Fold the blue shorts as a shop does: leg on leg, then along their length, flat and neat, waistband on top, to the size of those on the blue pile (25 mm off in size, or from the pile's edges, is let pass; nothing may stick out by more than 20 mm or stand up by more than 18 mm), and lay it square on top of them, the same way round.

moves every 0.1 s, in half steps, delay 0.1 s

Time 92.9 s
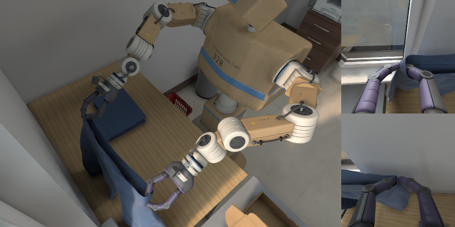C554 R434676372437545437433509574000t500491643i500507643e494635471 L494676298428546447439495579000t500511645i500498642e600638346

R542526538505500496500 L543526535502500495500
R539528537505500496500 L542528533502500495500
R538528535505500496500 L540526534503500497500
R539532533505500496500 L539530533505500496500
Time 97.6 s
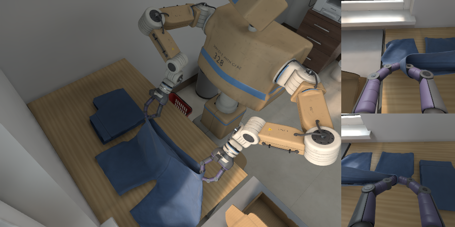C554 R484731413450571450435508576000t500491643i500507643e488645475 L544731339443571458438496578000t500511645i500498642e621653336

R485498500 L485496500 B493503500
R482498499 L482496499 B491504500
R483496497 L481496498 B490504500
R481496498 L480496496 B489504500
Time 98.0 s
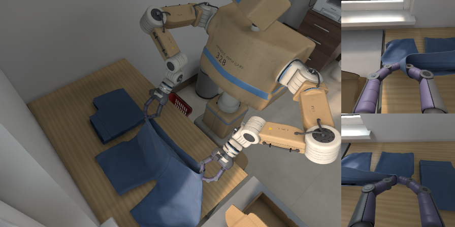C554 R484731413450571450435508576000t500491643i500507643e490645478 L544731339443571458438496578000t500511645i500498642e622653337

R477496497 L476496496 B489505500
R474496497 L474496497 B488505500
R473498495 L473496495e477494506 B486505499
R473498495 L474494497e479494507 B486506499
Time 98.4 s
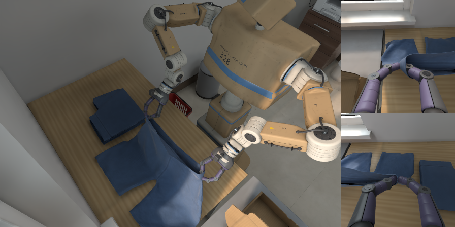C554 R484731413450571450435508576000t500491643i500507643e493646482 L544731339443571458438496578000t500511645i500498642e623654339

R472496497 L472494496 B486506500
R469496495 L471498494 B485506500
R469498495 L468496493 B484506500
R471496494500500500500 L469494495 B484507500
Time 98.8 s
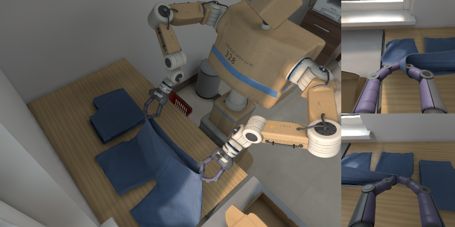C554 R483731413450571450435507576000t500491643i500507643e498646487 L544731339443571458438496578000t500511645i500498642e625653343

R471496494 L471496494 B484507500
R469496495 L471496494 B484507500
R469496495 L469496495 B484506500
R471496494 L471496494 B485506500
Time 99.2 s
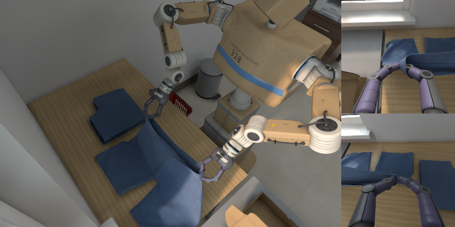C554 R484731413450571450435507576000t500491643i500507643e504647491 L544731339443571458438496578000t500511645i500498642e628654346

R467498495 L468496493 B485506500
R471496494 L471496494 B485506499
R473496495 L473496495 B486506499
R474496497 L476496496 B486506500
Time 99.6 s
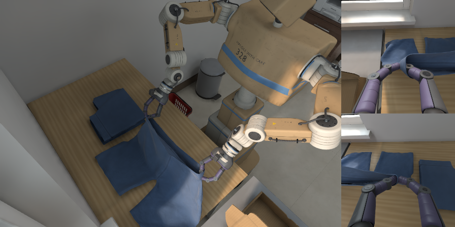C554 R483731414450571450435507576000t500491643i500507643e510648494 L543731339443571458438496578000t500511645i500498642e630654350

R476496496 L478496495 B488505500
R476496496 L478496495 B488505500
R479498497 L479496497 B489505500
R483496497 L483496497 B490504500
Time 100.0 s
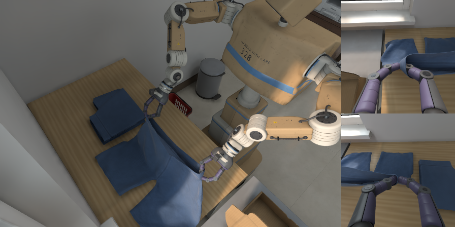C554 R483731414450571450435507576000t500491643i500507643e515649495 L543731339443571458438496578000t500511645i500498642e631655354

R486496498 L485496496 B491503500
R487496500 L487496500 B493503500
R489496501 L489496501 B494503500
R491498500 L491496500 B495502500
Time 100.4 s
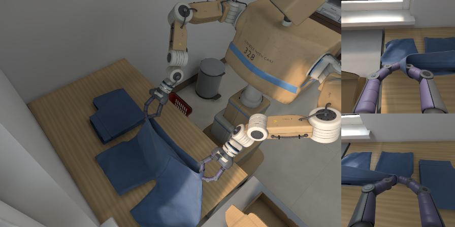C554 R484731414450571450435507576000t500491643i500507643e519650496 L544731340443571458438496578000t500511645i500498642e633656357

R496498500 L496496500 B496501500
R496496502 L498496501 B498501500
hold
hold
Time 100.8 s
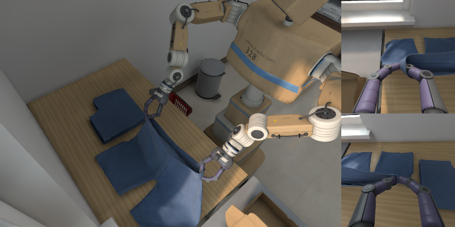C554 R484731414450571450435508576000t500491643i500507643e521650496 L544731340443571458438496578000t500511645i500498642e633656358

hold
hold
hold
hold
hold
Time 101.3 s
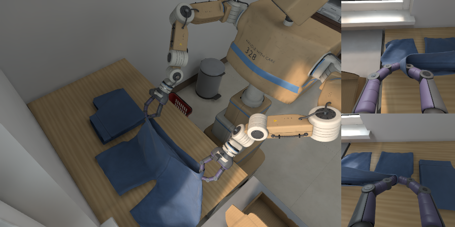C554 R484731414450571450435508576000t500491643i500507643e521650496 L544731340443571458438496578000t500511645i500498642e633656358

R517516514e494520507 L517516514
R534534526502500499500e491532518 L534534526502500499500
R539542533 L541540532501500497500
R539542533501500497500 L541540532501500497500
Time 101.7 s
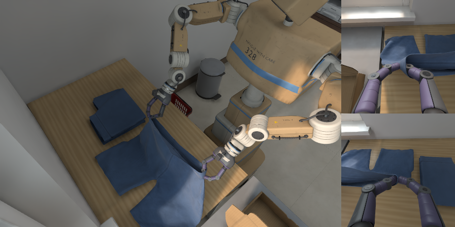C554 R488736417450571451435507576000t500491643i500507643e520653498 L548736343443571459438496578000t500511645i500498642e635658357

R538540531501500497500 L538542531
R540542530 L538542531502500499500
R538540531502500499500 L540540530501500497500
R538542531504500498500e493532508 L540542530503500497500
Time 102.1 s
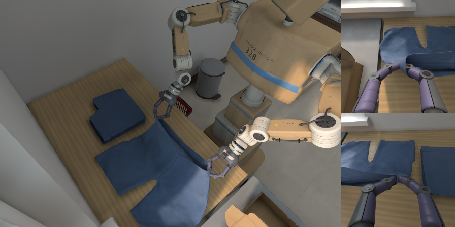C554 R496745423451572451435508576000t500491643i500507643e518658501 L556745349444572459438496578000t500511645i500498642e637662356

R538540531e493540514 L540542530
R538540531502498499500e499538512 L538540531
R538540531501498497500 L540540530501500497500
R538542531501500497500 L540540530
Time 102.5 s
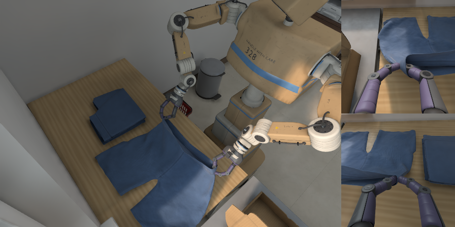C554 R504755430452574452435507576000t500491643i500507643e517665503 L564755356445573460438496578000t500511645i500498642e639668355

R536538530502500499500 L538538529501502497500
R538536529502500499500 L538536531
R538534529e501534511 L538534529502500499500
R538534529502500499500e502540514 L536534530
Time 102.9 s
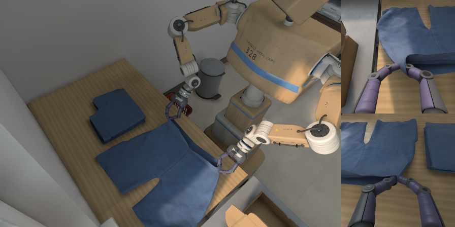C554 R511763436453575453435507576000t500491643i500506643e518671504 L572764362446575461438497579000t500511645i500498642e640673355

R536534530502500499500e504538514 L536534530501500497500
R536534530501500497500 L536534530e509532505
R536534530e505530511 L536534530502500499500e516534501
R535534528502500499500e507536515 L537532527502500499500e511530504
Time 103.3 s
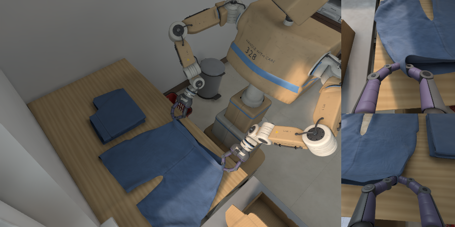C554 R519771442454576454435507576000t500491643i500506643e519679507 L579772368447576461438497578000t500511645i500498642e641679356

R535534528e508532507 L537532527e503524507
R535532528e509524500 L535532528501502497500e503526507
R535524528e507522506 L532526527e510526507
R535516528e506522513 L528516522e507518506
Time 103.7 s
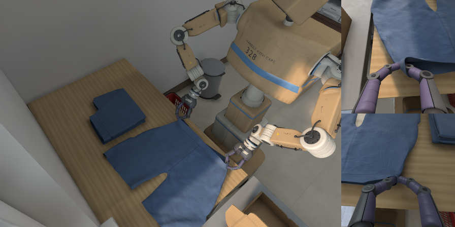C554 R526779448454576454435507576000t500491643i500506643e520686509 L586779374448577462438497578000t500511645i500498642e643685357

R533512529 L527512521
R532512527 L525512521
R531512525t500526484 L524512520
R532512527 L524510520
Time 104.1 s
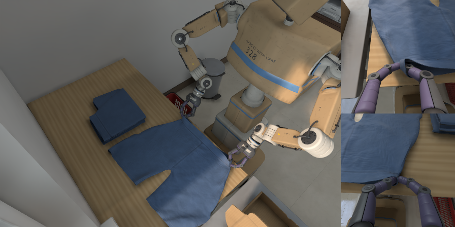C554 R533782453454576454435507576000t500491643i500506643e522689509 L592782378448577462438497579000t500511645i500498642e643688358

R532510527 L526510519
R530510526 L524510520
R518506516 L517506512
R508502507502500499500
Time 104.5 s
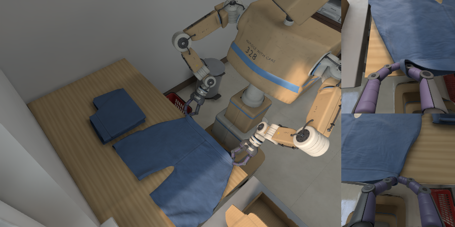C554 R539785458454576454435507576000t500491643i500506643e524690505 L596785382448577462438497579000t500511645i500498642e640689361

R502498504 L503498501
hold
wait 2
R503500501
L504498498
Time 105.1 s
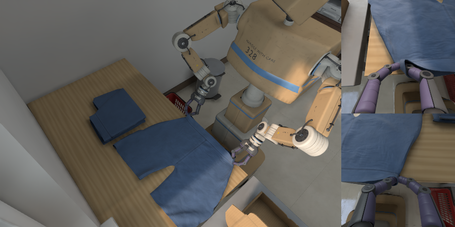C554 R539785458454577455435506576000t500491643i500506643e524691505 L596785382448577462438497579000t500511645i500498642e640690361

hold
R503498501 L503498501
hold
hold
hold
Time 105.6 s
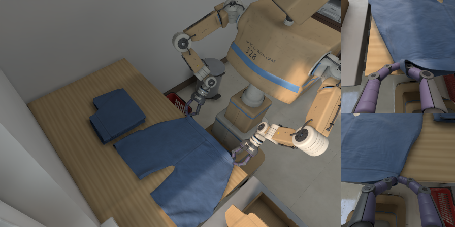C554 R539785458454577455435506576000t500491643i500506643e524691505 L597785382448577462438497579000t500511645i500498642e640690361

Lt500470481i500533475
R502498504t500524486i500466477 L501500502t500480489i500521488
Rt500520489i500470481 L502500504t500495497i500500501
R503500503t500519490i500473483 Lt500505500i500486504
Rt500513494i500480490 L502498504t500506501i500484505
R503500503t500502500i500496499 L503498505t500506501i500484504
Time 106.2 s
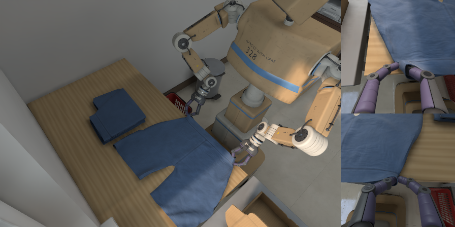C554 R540786458454577455435506576000t500490643i500506643e524691505 L597786382448577462438497579004t500513645i500492644e640690361

R508496507499500498500t500494502i500508503 L510498511502498499500t500503501i500493502
R516494510501500497500t500493503i500510504 L519496518i500499500
R519492513503500497500t500493503i500512504 L524494520503500497500t500499500
R520494515503500497500t500497501i500506501 L523492522503500497500
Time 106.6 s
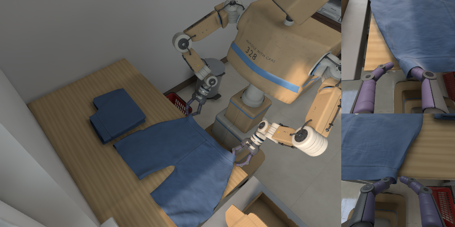C554 R542785460455578455435507576012t500485646i500513646e524691505 L599785385449577463438497578018t500517646i500482647e640691362

R519494513503500497500i500502500 L525492521503500497500i500501500
R519492513503500497500 L523492522503500497500i500501500
R517492514503500497500i500499500 L523494520503500497500
R519494513503498497500 L522494519503500497500
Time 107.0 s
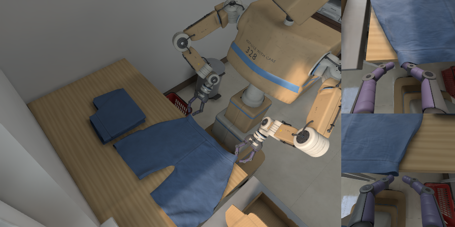C554 R545784463457580457436507576017t500483646i500517647e524693508 L604784389451580464437497578016t500517646i500483647e642692361

L517496512
L507498506
R501498502
hold
hold
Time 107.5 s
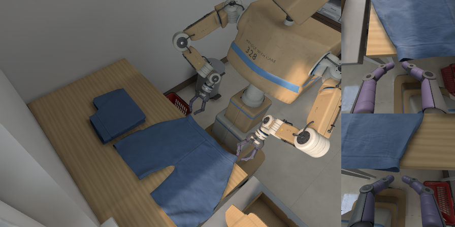C554 R547784464459581458435507576016t500483646i500516647e524693509 L606784391452581465437497578016t500517646i500484647e643693361

R510490498504502494500t500497500i500504500 L497490497t500503500i500497500
R501480497507504490500 L489480496501500497500
R496474495507502490500i500503500 L487476495t500503500
R494474492505500491500e535556585 L488478492502502499500
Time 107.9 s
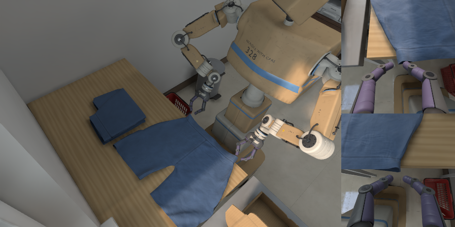C554 R548782463462584461437507577022t500480646i500519647e524698520 L605782390454582466437497578021t500519646i500482647e648694359

R481478502506504495500e536550558 L488480492
R479486507e509512509 L496488495
Re483480468
Re473466446
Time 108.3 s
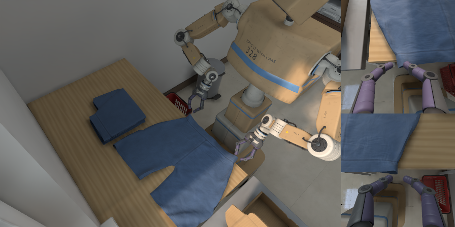C554 R545779464465587465438507578023t500480646i500519647e529706532 L603779389453582467438497578022t500520646i500481647e655695357

Re474462439
Re480460437
Re482456433
R499498503502500499500t500497500i500504500e487454433 L501496502t500503500i500497500
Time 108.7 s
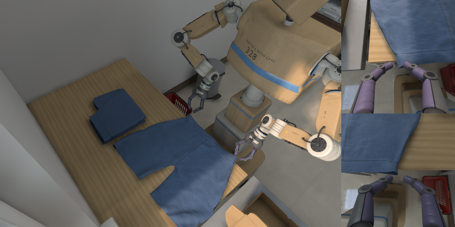C554 R545778464464586464438507578023t500480646i500519647e524698520 L603779389453582467438497578022t500520646i500481647e655695357

R493486499506502493500e487456449 L493486499i500496500
R486470498512504488500t500497500e488462475 L481472493501502497500t500503500e569546510
R480458496513506485500t500497500i500503500 L473462484t500503500i500497500e578562526
R473454488513506485500 L456454467498502501500i500498500e552558536
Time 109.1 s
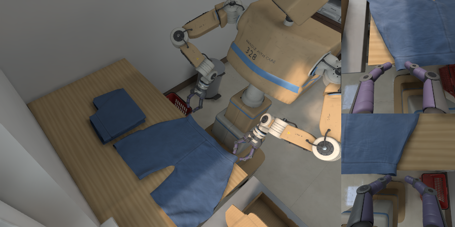C554 R543775463469590469439506579029t500477646i500523647e521689510 L600775388454583468439497579029t500523646i500477647e662700358

R466452478513504485500t500496500i500504500 L434444453498500505500t500503500i500497500e511544534
R462450471512504488500i500503500 L427442448496500506500
R462450469509504487500t500496500i500504500 L427442448496500506500t500503500i500497500
R465452472509502487500e490438489 L429444451496500506500
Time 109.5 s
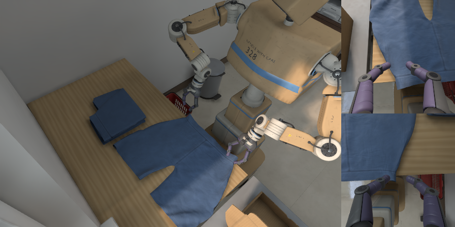C554 R536765458477595478443505582037t500473646i500526647e518679509 L587765378452581467440496580035t500526646i500475647e666709365

R463448473511502486500t500496500i500504500 L426442450496500506500t500503500i500497500
R463448473511502486500 L427442452496500506500
R470448474509504487500e502452481 L427442452498500505500t500503500i500497500e453472493
R493438479507500492500e505442473 L430442453498500505500
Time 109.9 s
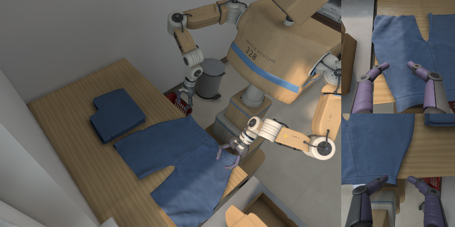C554 R528755452487598486445505583045t500469646i500530647e517667507 L571754367449579466440495580041t500529646i500472647e656704363

R515426484506498495500e511428471 L431440455496500506500
R527422487506496495500e517418470 L429434467497500508500
R527424487506496493500e521418475 L430430482499500507500
R527422487507496492500e523428478 L426426488499502507500
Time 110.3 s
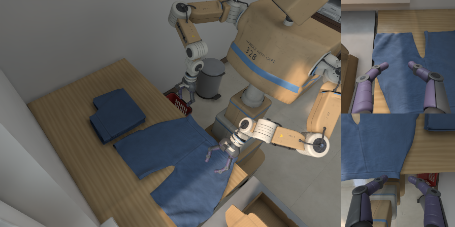C554 R531740449491599490444503582045t500469646i500531647e519652501 L555741358445576465440494580044t500531646i500470647e646697362

R527420487507498492500e528426480 L424424489497502508500
R525422488506498495500e531432481 L426426488497500508500
R530424488506496495500e530442484 L426428488499500507500e444438513
R541432488505496496500e535444481 L428428487499500507500e446426512
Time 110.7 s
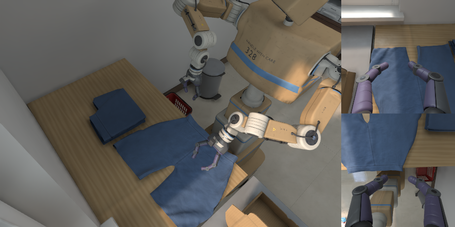C554 R536724446496600495442502581045t500469646i500531647e524636498 L538726355442573464441492580044t500531646i500470647e633688364

R550438488503498497500e537450481 L435426493499502507500e450422516
R554440488504498498500 L453422513e456432520
R557440489504498498500 L471420533499500503500
R557440489504498498500e543456484 L480420542
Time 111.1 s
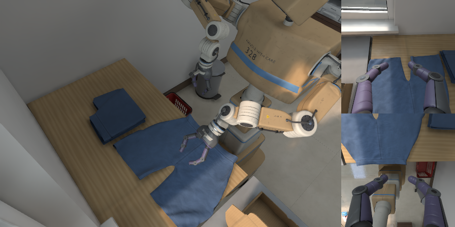C554 R545712443498600497440501580046t500469646i500531647e532624495 L526713354439571465442490581044t500531646i500470647e623672368

R557440489503498497500e549452486 L482418546
R556440487503498497500 L482418546
R552446489503498497500 L484426541
R532466494 L492454526
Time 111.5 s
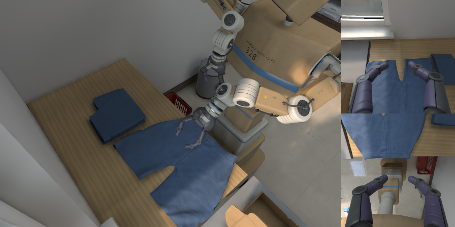C554 R558698440499600499439500579046t500469646i500531647e541615492 L521694364439571465442490581044t500531646i500470647e615661375

R511488499
L501498502
hold
hold
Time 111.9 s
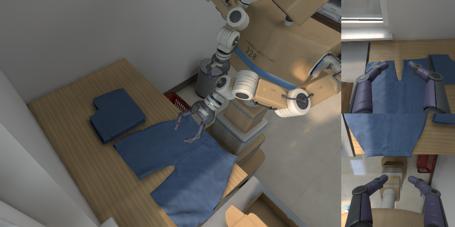C554 R561696440500600500439500579046t500469646i500531647e544613491 L520691366439571465442490581044t500531646i500470647e613656378

hold
hold
L505498502
hold
hold
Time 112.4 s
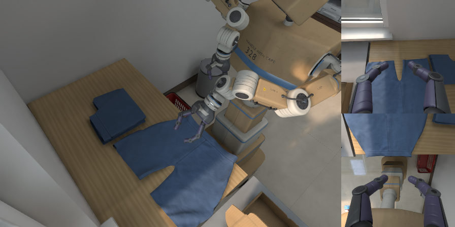C554 R561696440500600500439500579046t500469646i500531647e544613491 L520691366439571464442490581044t500531646i500470647e613656378

L503496503
R503500503 L503498503
R503506501e500514496 L503506503e499504503
R501516502e497526495 L503516503e498510501
R501526502e497536495 L503524503e498518501
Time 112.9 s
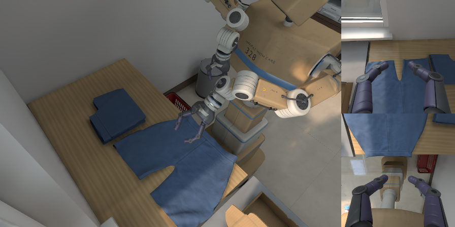C554 R561697440500600500439500579046t500469646i500531647e544614491 L520692366439571464442490581044t500531646i500470647e613657378

R501532502e496542495 L503530503e500524500
R503540503e495550494 L503540503e500534500
R503548503e494554492 L503548501e499540498
R502554504e491558491 L504552500e499542498
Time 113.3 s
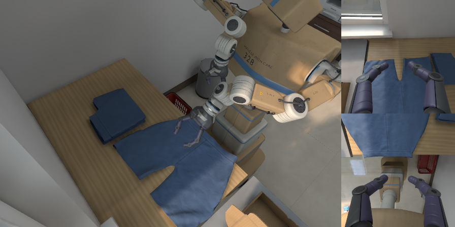C554 R561705440500600500439500579046t500469646i500531647e543623491 L520701366439571464442490581044t500531646i500470647e613662378

R501548502e494554492 L503548503e499540498
R503542501e497550493 L503542503e498540501
R503538501e497546495 L503538503e498538501
R503542503e497548495 L505542502e498540501
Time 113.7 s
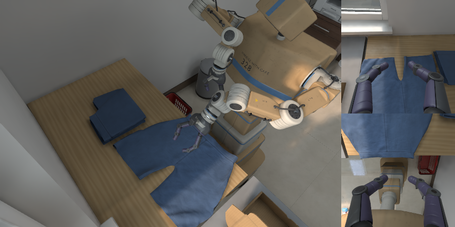C554 R560715440500600500439500579046t500469646i500531647e541634490 L520710366439571464442490581044t500531646i500470647e613671377

R502542504e496550495 L503542501e498540501
R501540502e497548495 L503540501e496540502
R501540502e497546495 L503538501e496538502
R503542501e497550493 L503542503e496540502
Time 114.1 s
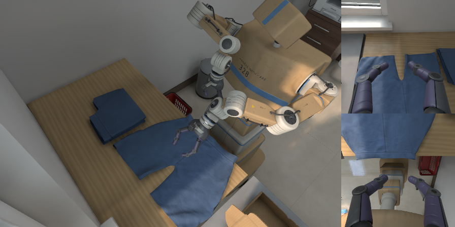C554 R560725440500600500439500579046t500469646i500531647e541644489 L520721366439571464442490581044t500531646i500470647e613680376

R503544503e495552494 L503544503e496544500
R503540503e496548495 L503540503e496542502
R502542504e496548495 L503540501e496540500
R501540502e495548494 L503540501e496540500
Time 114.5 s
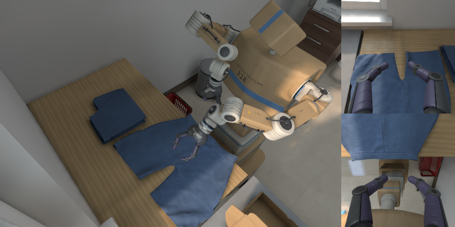C554 R561735440500600500439500579046t500469646i500531647e540654489 L520730366439571464442490581044t500531646i500470647e613689376

R501538502e497548493 L503538503e496540500
R503540501e495548494 L503540503e496540500
R503542501e495548494 L503542501e496540500
R501540502e495546494 L503538501e496538500
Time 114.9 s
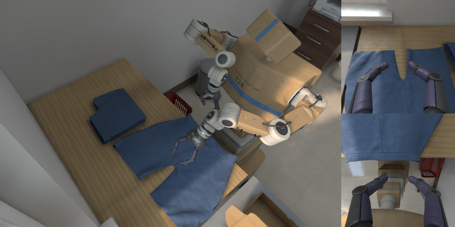C554 R561744440500600500439500579046t500469646i500531647e539664488 L520740366439571464442490581044t500531646i500470647e613697375

R501538502e496546495 L503536501e496538500
R501538502e495548494 L503538501e496540500
R503540503e495550494 L503540503e497540497
R503544503e492552493 L503542503e497542497
